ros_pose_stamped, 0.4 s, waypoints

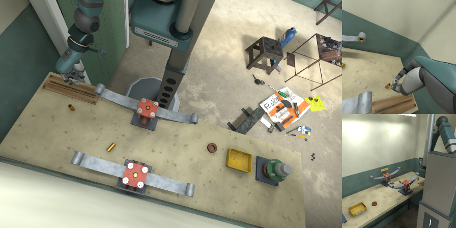R 264 444 229, -12 10 -99, 63 78 1, 4, tips 15 33 124, 15 61 125, 6 45 65. Base. Camera -61 741 866, -9 -41 -91, -95 -24 21
pose: {position: {x: 0.2638, y: 0.4442, z: 0.2289}, orientation: {x: -0.333, y: -0.940, z: -0.029, w: 0.073}}
gripper: {position: 0.0045}
thumb: {thumb_x: 0.0151, thumb_y: 0.0334, thumb_z: 0.1242}
index: {index_x: 0.0154, index_y: 0.0612, index_z: 0.1252}
middle: {middle_x: 0.0061, middle_y: 0.0445, middle_z: 0.0648}
base: {forward: 0.0000, left: 0.0000, turn_left: 0.000}

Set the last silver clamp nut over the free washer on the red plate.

pose: {position: {x: 0.1062, y: 0.4072, z: 0.2095}, orientation: {x: -0.186, y: -0.979, z: -0.014, w: 0.079}}
gripper: {position: 0.0000}
thumb: {thumb_x: 0.0162, thumb_y: 0.0405, thumb_z: 0.1224}
index: {index_x: 0.0164, index_y: 0.0543, index_z: 0.1233}
middle: {middle_x: 0.0059, middle_y: 0.0446, middle_z: 0.0648}
base: {forward: -0.0002, left: 0.0000, turn_left: 0.000}
